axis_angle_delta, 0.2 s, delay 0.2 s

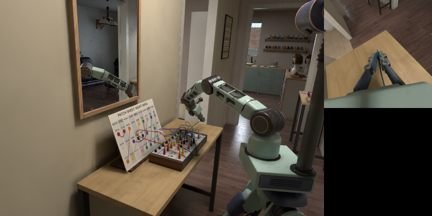R 233 -717 896, -48 -54 -69, -74 67 -1, 11. Base. Camera 409 964 1450, 8 -96 -28, -100 -9 3

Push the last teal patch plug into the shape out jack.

position: -0.7 2.9 5.9; rotation: 0.49 -0.56 -0.67 18.0; gripper: 0.0
base: 0.0 0.0 0.0
